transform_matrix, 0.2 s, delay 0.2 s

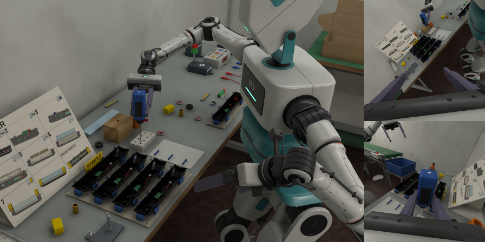R 483 -224 166, 26 86 -43, 96 -29 0, 42. L 350 381 288, 41 -62 -67, -91 -24 -34, 128. Base. Camera 641 1219 1009, -18 -84 -52, -98 20 3
right matrix: 0.124 0.958 0.257 0.483 0.415 -0.285 0.864 -0.224 0.901 -0.001 -0.433 0.166; gripper: 0.042
left matrix: -0.055 -0.909 0.413 0.350 -0.748 -0.236 -0.621 0.381 0.662 -0.343 -0.667 0.288; gripper: 0.128
base: 0.000 0.000 0.000

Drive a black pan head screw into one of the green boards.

right matrix: 0.124 0.958 0.257 0.483 0.414 -0.285 0.865 -0.225 0.902 -0.001 -0.432 0.157; gripper: 0.032
